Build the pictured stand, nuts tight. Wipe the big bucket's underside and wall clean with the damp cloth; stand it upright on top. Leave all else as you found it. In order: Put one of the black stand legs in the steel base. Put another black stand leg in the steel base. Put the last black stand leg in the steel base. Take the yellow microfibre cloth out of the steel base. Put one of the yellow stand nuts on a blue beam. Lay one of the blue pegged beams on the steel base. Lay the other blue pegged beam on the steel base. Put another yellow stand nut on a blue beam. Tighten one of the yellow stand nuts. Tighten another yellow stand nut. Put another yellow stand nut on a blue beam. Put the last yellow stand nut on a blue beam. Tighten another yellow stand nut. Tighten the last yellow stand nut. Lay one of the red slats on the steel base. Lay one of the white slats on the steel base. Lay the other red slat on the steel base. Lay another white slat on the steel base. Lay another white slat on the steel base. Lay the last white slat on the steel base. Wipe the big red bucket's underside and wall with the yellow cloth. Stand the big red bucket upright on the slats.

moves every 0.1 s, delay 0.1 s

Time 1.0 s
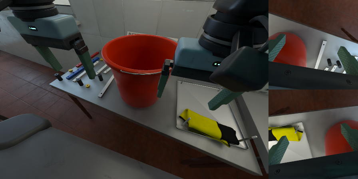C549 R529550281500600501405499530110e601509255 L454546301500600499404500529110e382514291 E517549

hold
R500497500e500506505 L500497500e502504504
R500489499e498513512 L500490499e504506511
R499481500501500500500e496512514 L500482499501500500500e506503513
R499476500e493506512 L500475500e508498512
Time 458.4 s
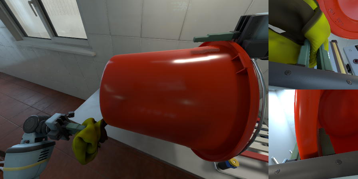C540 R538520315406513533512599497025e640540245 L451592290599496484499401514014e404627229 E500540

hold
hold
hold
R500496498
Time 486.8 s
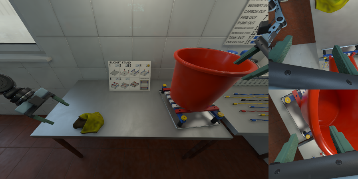C540 R603546329495592540510461592066e638531245 L410597312557582500529480594084e359573241 E500540

R522488469
R517492476
R509496487
hold
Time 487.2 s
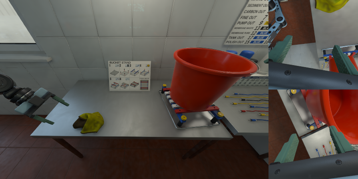C540 R613539314495592540510461592066e641535236 L410597312557582500529480594084e358573241 E500540

hold
hold
R501500500
hold
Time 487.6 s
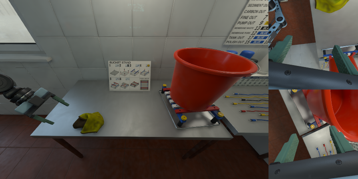C540 R614538313495592539510461592066e641535235 L410597312557582500529480594084e358573241 E500540

hold
hold
hold
hold
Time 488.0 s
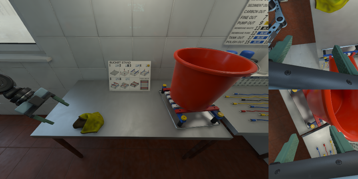C540 R614538313495592539510461592066e641535235 L410597312557582500529480594084e358573241 E500540

hold
hold
hold
hold
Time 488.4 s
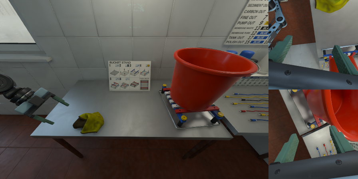C540 R614538313495592539510461592066e641535235 L410597312557582500529480594084e358573241 E500540

done
